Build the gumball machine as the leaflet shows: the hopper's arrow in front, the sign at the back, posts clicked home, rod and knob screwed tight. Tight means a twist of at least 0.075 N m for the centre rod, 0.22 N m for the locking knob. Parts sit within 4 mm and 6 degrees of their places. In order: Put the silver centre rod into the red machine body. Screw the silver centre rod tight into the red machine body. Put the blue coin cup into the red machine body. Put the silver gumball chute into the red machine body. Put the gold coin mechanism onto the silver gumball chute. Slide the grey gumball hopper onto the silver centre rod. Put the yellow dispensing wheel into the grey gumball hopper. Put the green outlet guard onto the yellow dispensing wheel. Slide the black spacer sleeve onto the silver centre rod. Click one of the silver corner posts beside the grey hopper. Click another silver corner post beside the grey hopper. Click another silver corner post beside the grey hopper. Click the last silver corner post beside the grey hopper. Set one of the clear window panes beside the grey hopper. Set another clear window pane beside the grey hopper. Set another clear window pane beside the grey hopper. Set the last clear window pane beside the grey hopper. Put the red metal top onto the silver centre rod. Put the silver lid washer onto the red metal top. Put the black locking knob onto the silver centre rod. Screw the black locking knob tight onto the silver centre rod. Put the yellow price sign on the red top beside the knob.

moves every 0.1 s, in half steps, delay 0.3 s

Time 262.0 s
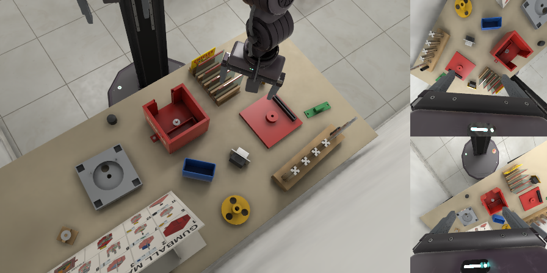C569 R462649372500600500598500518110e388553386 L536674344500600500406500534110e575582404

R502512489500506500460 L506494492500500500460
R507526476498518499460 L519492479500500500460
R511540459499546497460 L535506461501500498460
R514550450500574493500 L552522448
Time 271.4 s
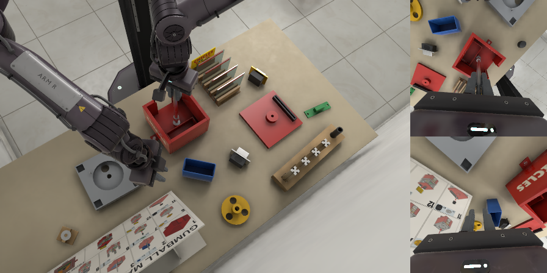C569 R485725301535593493519500598019e404631348 L492700351500600500409500542011e553597377

L502498501
hold
hold
hold
L499504502
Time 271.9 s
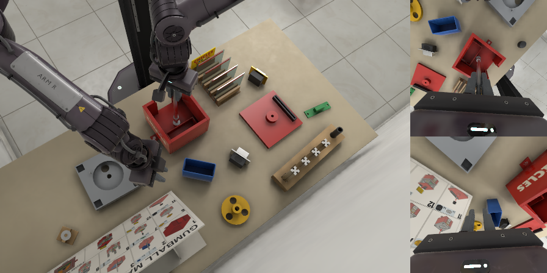C569 R485725301535593494519500598019e404632348 L492700350500600500409500542011e553597377

L499508502
L499506502
hold
hold
hold
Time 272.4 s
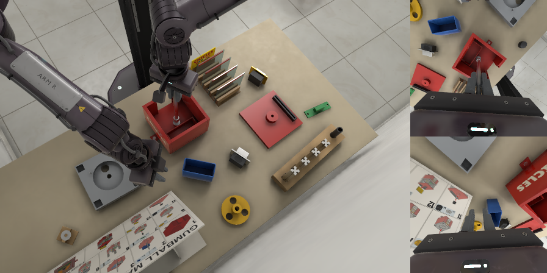C569 R485725301535593494519500598019e404632348 L492701350500600500409500542011e552598377

hold
hold
L499496504
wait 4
L500500500
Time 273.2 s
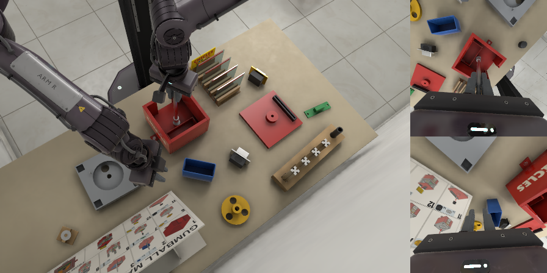C569 R485725301535593494519500598019e404632348 L492701351500600500409500542011e552598377

L500504500
L501506503
L499510504
L499512504
L499506502
hold
